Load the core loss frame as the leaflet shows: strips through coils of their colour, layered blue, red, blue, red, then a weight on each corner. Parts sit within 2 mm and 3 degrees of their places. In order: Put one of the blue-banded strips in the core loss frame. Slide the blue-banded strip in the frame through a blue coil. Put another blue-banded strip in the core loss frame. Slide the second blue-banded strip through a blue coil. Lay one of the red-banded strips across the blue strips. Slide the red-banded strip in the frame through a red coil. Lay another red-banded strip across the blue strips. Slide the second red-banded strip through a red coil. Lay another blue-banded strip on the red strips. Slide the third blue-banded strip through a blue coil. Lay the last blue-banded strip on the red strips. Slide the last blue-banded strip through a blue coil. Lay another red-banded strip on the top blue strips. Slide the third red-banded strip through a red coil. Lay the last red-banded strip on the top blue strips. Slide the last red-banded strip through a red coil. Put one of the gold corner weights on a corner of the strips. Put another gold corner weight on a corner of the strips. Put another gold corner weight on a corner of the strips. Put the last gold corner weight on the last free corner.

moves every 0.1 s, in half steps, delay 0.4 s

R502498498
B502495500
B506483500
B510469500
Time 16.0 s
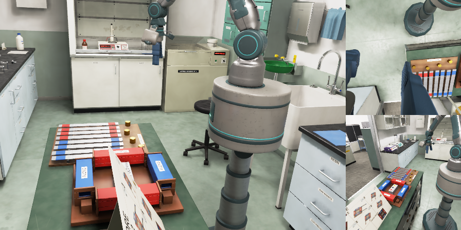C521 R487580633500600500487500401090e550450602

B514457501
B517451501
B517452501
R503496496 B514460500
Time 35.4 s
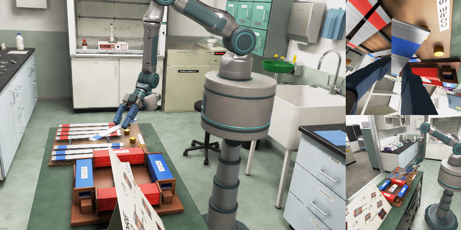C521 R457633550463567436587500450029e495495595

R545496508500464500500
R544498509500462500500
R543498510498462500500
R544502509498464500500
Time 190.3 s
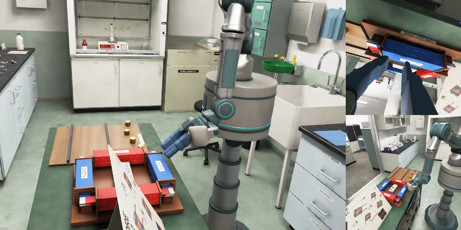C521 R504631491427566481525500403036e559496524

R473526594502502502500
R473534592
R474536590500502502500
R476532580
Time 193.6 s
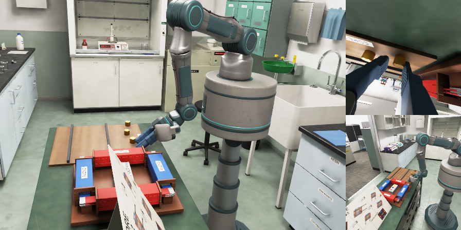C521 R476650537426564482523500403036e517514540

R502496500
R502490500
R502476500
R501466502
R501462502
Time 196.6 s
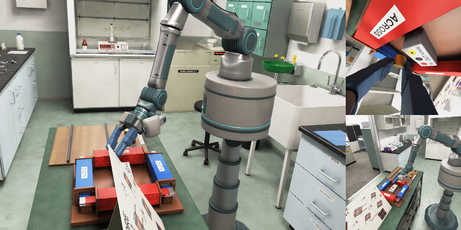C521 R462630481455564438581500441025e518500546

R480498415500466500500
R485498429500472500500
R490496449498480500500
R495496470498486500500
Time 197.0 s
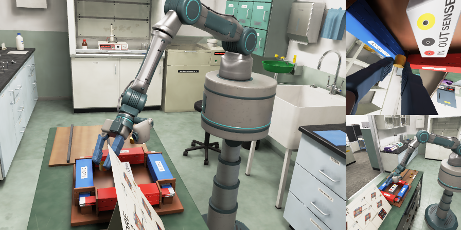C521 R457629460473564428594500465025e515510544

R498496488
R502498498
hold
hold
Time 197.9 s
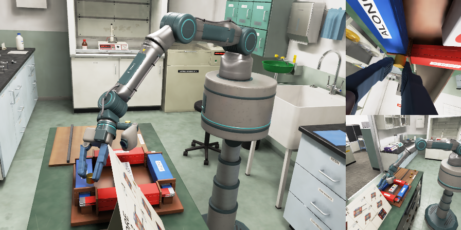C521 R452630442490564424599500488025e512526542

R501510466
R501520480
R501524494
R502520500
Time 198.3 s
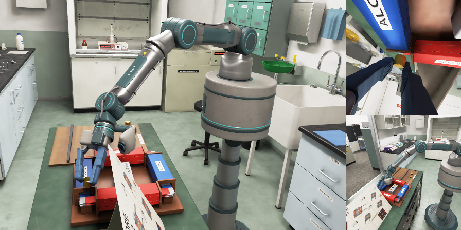C521 R451630436491565424599500488025e513532539

R502512502
R504508503
R504502503
hold
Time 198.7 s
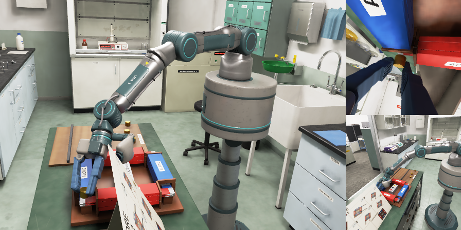C521 R451635430491565424599500488025e514543538

hold
R507498505
hold
R507498505
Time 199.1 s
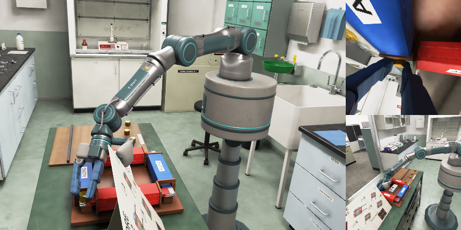C521 R451637429490564424599500488025e514546538

hold
hold
R504496504
hold
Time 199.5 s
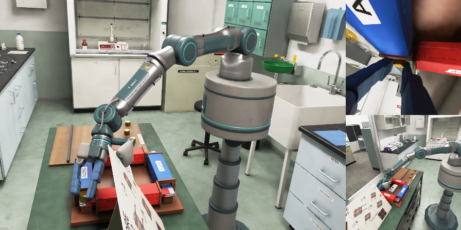C521 R451637430490564424599500488025e514546538

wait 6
R504496503500500500510
R504496503500500500506
hold
hold
hold
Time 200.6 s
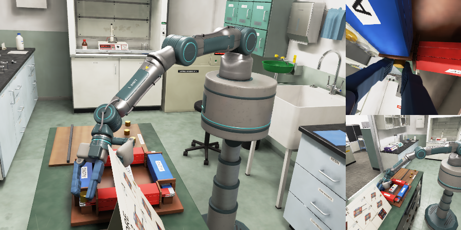C521 R451637430490564424599500488025e514546538

R505488505
R507478507
R508466515500498500500
R509462527
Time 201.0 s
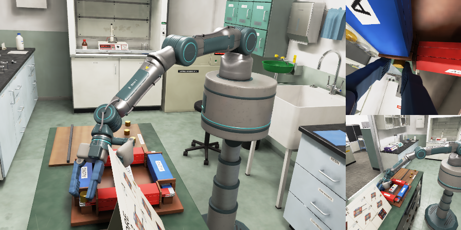C521 R451637430491564424599500488031e514546538

R509462541
R510468553
R510478551
R508486535
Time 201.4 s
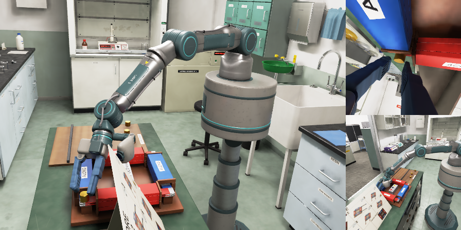C521 R451634431491564424599500488031e514540538

R506494519
hold
hold
R504496503
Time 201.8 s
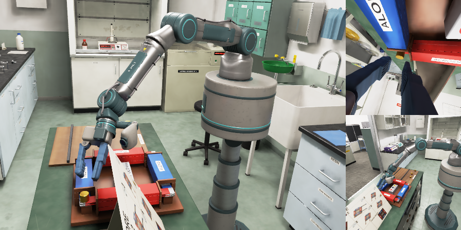C521 R453627441491564424599500488031e512526541

R504496503500500500506
R506496515500504500500
R511498537500512500500
R515498564498520500500
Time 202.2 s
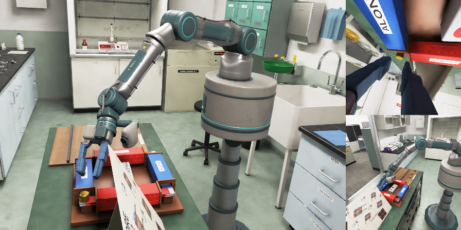C521 R453627442491564424599500489031e512524542

R521498588498526500500
R523500602500530500500
R523502606502532499500
R523504604502532499500
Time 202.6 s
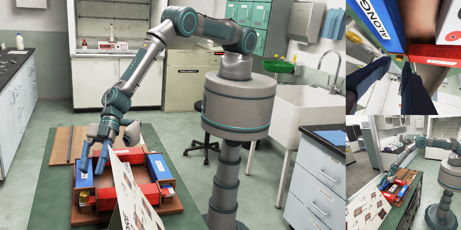C521 R454627447487564425598500483033e512520542

R523504603500532500500
R524504604500532500500
R523502604500532500500
R521502606501532502500
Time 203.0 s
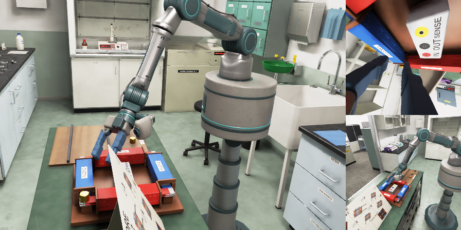C521 R458628468470564429592500461037e514506547

R523502605501532502500
R523502605500532500500
R522502603500532500500
R522506603500532500500
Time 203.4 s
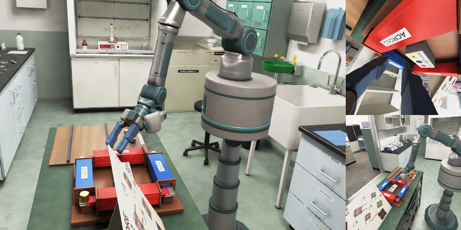C521 R462629487457564437582499443037e515498550

R524514603500532500500
R524522602500532500500
R522528600499532502500
R521530600499532502500
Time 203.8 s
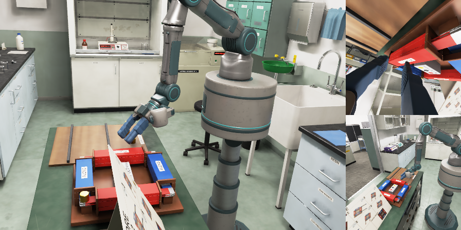C521 R467630510443564449567500426037e516494553

R522532600499532502500
R521528593499530502500
R520524581500526500500
R514518559500518500500
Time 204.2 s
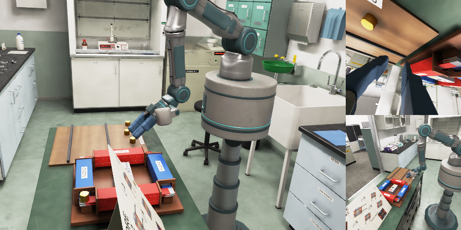C521 R472635532433565463548500412037e513498553

R509510536499512502500
R506504518
R505500507502502500500
hold
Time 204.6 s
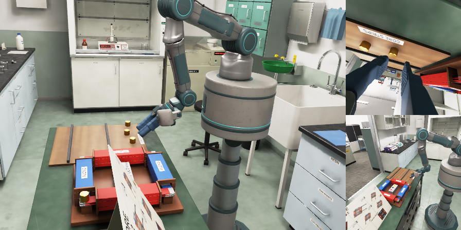C521 R476642553427565479527499404037e508507554

hold
R498498500
R482502497
R467506493
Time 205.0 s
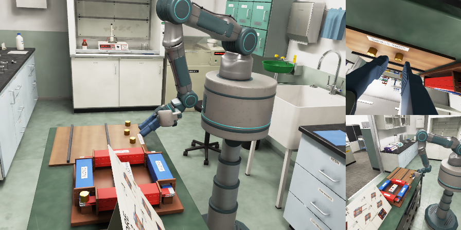C521 R477643556426564482524500403037e506510554

R457510491
R459514492
R468518496
R480520499
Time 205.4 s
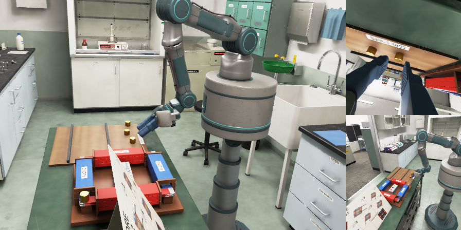C521 R474643556425564482524500403037e506510554

R489518501
R495512503
R499504504
hold
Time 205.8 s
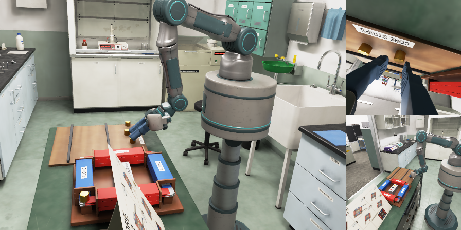C521 R466647554425564482524500403037e503512557

hold
R503498503500500500463
hold
hold
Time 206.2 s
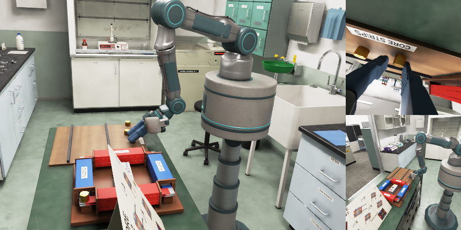C521 R464650554426564482524500403037e502515558

hold
R502494500
R502484500
R502470500
R501462502
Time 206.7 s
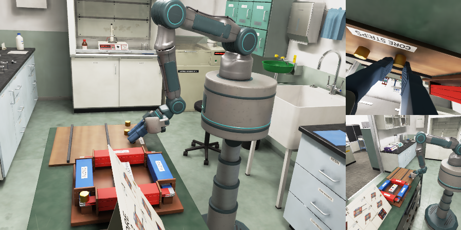C521 R465650554426564482524500403025e501515558

R501462502
R502472501
R502482500
hold
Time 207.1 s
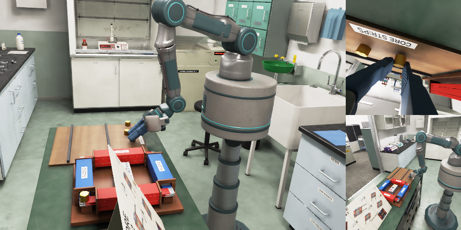C521 R465648554426564482524500403025e502512559

R501494502
hold
hold
R496492483500504500500
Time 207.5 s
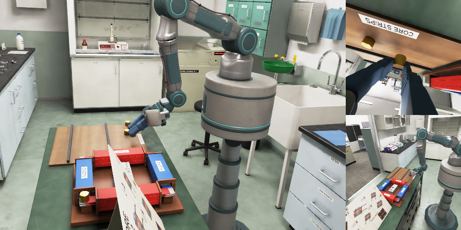C521 R465642554426564482524500403025e504506560

R488484460500506500500
R477476435500506500500
R471470421500508500500
R468468413500510500500
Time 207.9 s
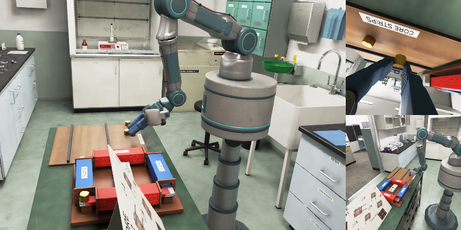C521 R464642554426564482523500403025e504506560

R467466412500510502500
R466466410500508502500
R467468411500508500500
R466474411498508500500
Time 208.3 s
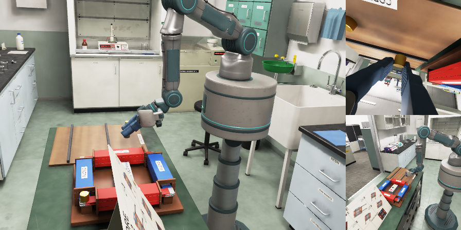C521 R459637540425564487518500402025e511501553

R467480410498510500500
R467488407500510500500
R468492409500508500500
R471494419498506502500
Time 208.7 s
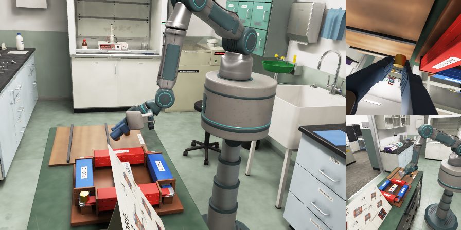C521 R451631520424564492511501401025e520498546

R477496436498506502500
R486496457
R493494478500502500500
R498494494
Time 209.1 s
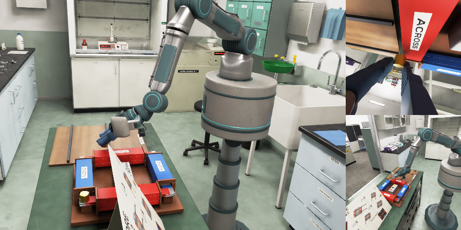C521 R443629500424565498503501400025e523504539

R502496500
hold
hold
R484496502
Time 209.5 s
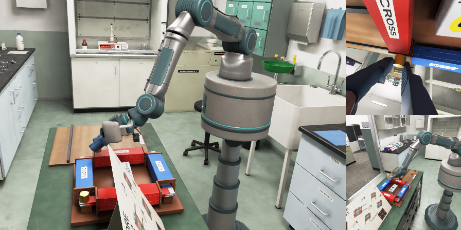C521 R440629492424564500500500400025e524510535

R464498503
R454500503498500500500
R454504503
R468512502
R482520502
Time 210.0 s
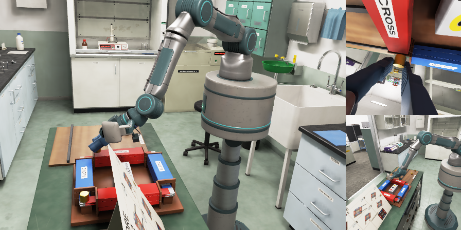C521 R439629491423564500501500400025e524511535

R494524502
R500520502
R502514502
R502506502
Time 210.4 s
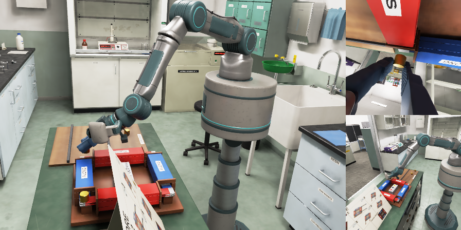C521 R429631491424565500500500400025e519516537

R504502502
R504500502
hold
hold
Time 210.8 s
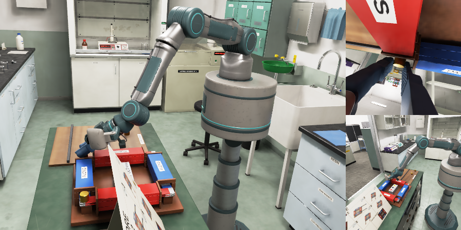C521 R428636491423564499501500400025e518521537

R502498502500500500510
R502498502500500500506
hold
hold
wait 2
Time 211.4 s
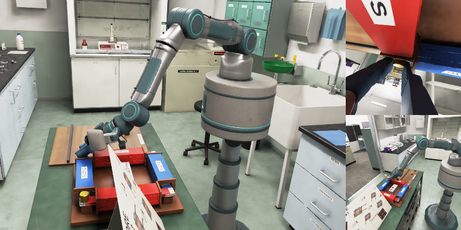C521 R428637491423564499501500400025e518521537

R504490502
R506480500
R514468500
R526460502
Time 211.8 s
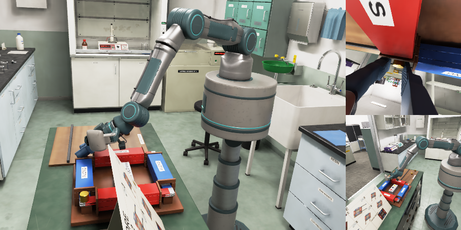C521 R428637491424564499501500400031e518522537

R538460502
R550468502
R550478501
R538486502
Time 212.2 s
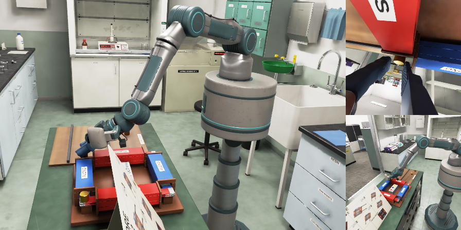C521 R428635491424564499501500400031e519518537

R520492504
hold
hold
R502496502
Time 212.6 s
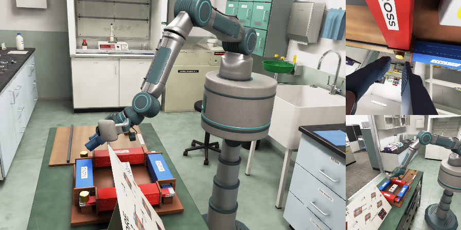C521 R438628491423564499501500400031e524510536

hold
hold
R510500522500498500505
R518504546500496500500
R523506572500494500500
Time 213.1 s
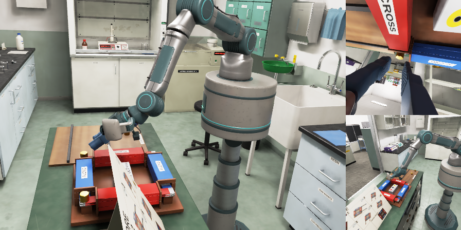C521 R440627491424564499501500400031e525508535

R528508591500494500500
R531512599500494500500
R532512597500494500500
R533514598500494500500
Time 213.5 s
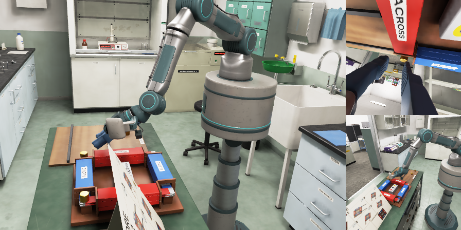C521 R442628497424564498503500400036e525506537

R532516598500494500500
R532518598500494500500
R531516597500494500500
R532516597502494500500
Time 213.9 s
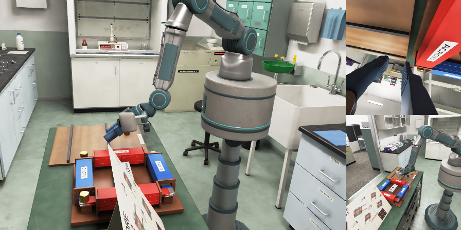C521 R448631515424564494507500400036e521500543

R533516597502492502500
R532518597500492502500
R531518598500494500500
R531516598500494500500
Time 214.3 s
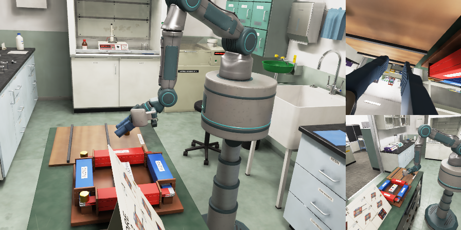C521 R455635538424564489513499401036e514499551

R532516595500494500500
R529514585500494500500
R525512570500496500500
R517506548
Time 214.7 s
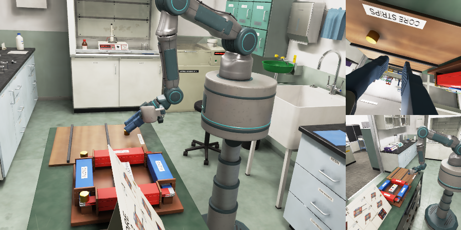C521 R461639556425564486518500402036e505503561

R510502529500498500500
R505500513
hold
hold
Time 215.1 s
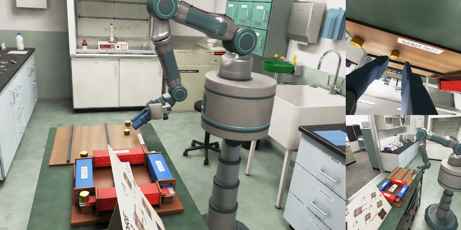C521 R467642575425564482523500403036e494509576

hold
R482502498
R464506494500500502500
R457510493
R459514491
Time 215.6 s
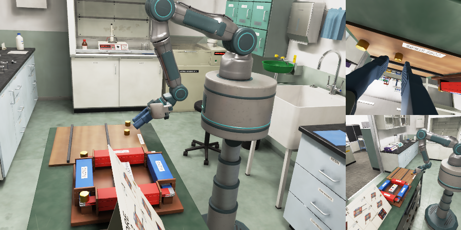C521 R468643577426564482523500403036e492510581

R466518495
R478520499
R489516502
R495510503
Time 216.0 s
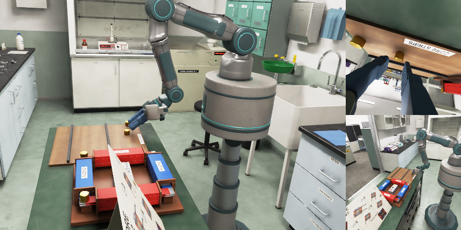C521 R461645576425564482523500403036e492511582

R499504504
hold
R503498503
hold
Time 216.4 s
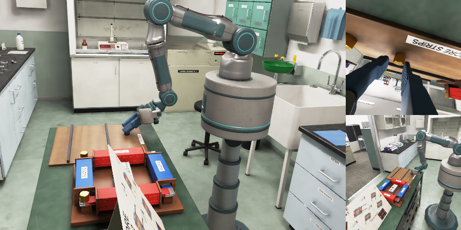C521 R456649575425564482523500403036e491514582

R503498503500500500464
hold
hold
hold
R502496500
